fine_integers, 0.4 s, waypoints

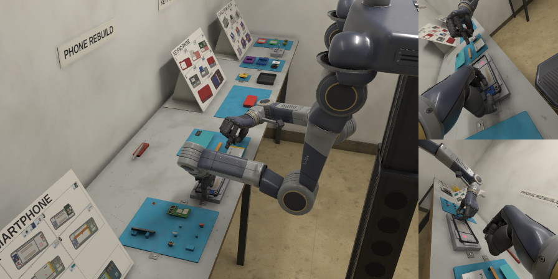R 410 -130 92, 35 65 -68, 32 60 73, 0, tips 21 44 80, 17 47 124, 6 43 74, -10 41 66, -22 39 60. L 420 55 22, -1 -5 -100, 1 100 -6, 15, tips 18 -26 107, 17 -68 108, 6 -44 74, -10 -40 66, -21 -39 59. Base. Camera 120 1131 849, 24 -84 -49, -96 -28 2
41027,-13011,9178,6579,26327,11468,0,2113,4376,8042,1739,4660,12412,606,4340,7404,-1023,4054,6583,-2238,3897,5954,42038,5538,2229,-100,-31335,862,1472,1760,-2613,10689,1728,-6783,10830,649,-4388,7374,-985,-4018,6555,-2120,-3910,5940,0,0,0

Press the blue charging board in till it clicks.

41011,-13018,9186,6584,26382,11432,0,2099,4395,8131,1692,4732,12398,607,4340,7395,-1028,3977,6662,-2210,3899,6044,42074,5488,4219,-94,-31336,861,1554,1751,-2619,10689,1729,-6789,10826,650,-4390,7386,-992,-4008,6529,-2090,-3914,5945,26,-57,6
